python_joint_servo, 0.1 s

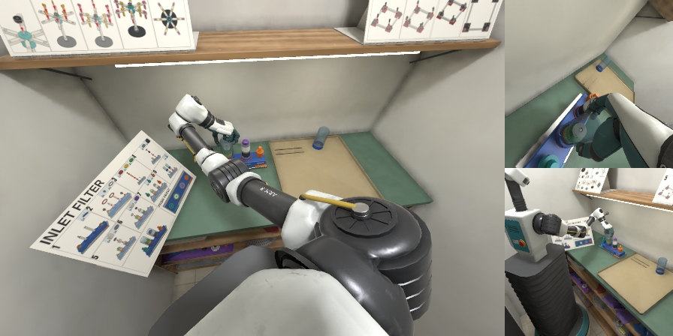R joints 55 -3 45 -38 -111 102, 578 -312 156, 0 0 -100, -35 -94 1, 50, tips 14 13 124, 24 78 125, 6 78 125, -10 43 56, -22 42 51. Torso joints 392. Base. Head -38 50. Camera 59 -50 669, 49 -39 -77, -62 -79 1
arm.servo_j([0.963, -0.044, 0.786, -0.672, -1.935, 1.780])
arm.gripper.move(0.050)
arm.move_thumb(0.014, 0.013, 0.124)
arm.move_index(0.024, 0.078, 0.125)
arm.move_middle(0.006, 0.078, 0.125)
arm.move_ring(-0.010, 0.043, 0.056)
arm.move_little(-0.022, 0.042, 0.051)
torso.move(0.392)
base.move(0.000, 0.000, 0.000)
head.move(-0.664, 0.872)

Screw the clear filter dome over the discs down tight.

arm.servo_j([0.970, -0.044, 0.776, -0.670, -1.932, 1.780])
arm.gripper.move(0.036)
arm.move_thumb(0.018, 0.025, 0.123)
arm.move_index(0.024, 0.071, 0.125)
arm.move_middle(0.006, 0.072, 0.124)
arm.move_ring(-0.010, 0.044, 0.056)
arm.move_little(-0.021, 0.041, 0.052)
